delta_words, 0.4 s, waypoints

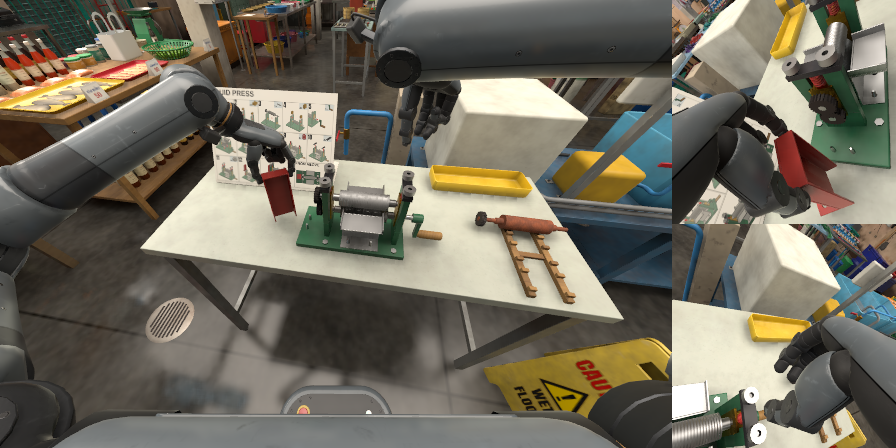R 151 208 412, 0 100 -1, 76 0 65, 31, tips 17 23 124, 26 71 125, 6 71 124, -13 40 67. L -148 330 452, 1 100 -1, -87 0 -50, 38, tips 17 -8 124, 27 -80 125, 6 -45 64, -14 -43 57. Base. Head 0 49. Camera 1312, 0 75 66, 100 0 0

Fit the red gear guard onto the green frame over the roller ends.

R right 0 open 1t500500500i500500500m500500500r500500500 L right 31 up 9 near 9 ccw 29 close 15t503478498i498521496m500500500r500500500 B500500500
